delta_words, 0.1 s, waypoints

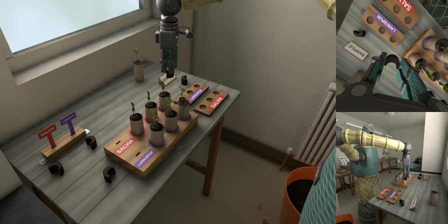R 2 429 826, -1 100 0, -23 0 -97, 37. Camera 1451, 0 62 78, 100 0 0

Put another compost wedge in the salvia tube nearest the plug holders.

R up 38 near 43 cw 7 tipright 1 close 2
